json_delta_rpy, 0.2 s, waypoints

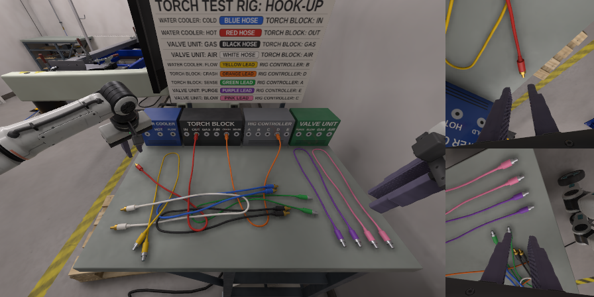R 339 -341 182, 11 17 -98, -85 53 0, 27. L 609 310 95, 30 30 -90, -72 69 -1, 27. Base. Head -2 41. Camera 155 -2 491, 76 -2 -65, -3 -100 0

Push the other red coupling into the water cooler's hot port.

{"right": {"position": {"x": -0.1, "y": -0.2, "z": -0.1}}, "left": {"position": {"x": -3.6, "y": 8.7, "z": -1.7}, "rotation": {"roll": 0.2, "pitch": 0.5, "yaw": 1.5}}, "base": {"forward": 0.1, "left": 0.0, "turn_left": 0.0}}
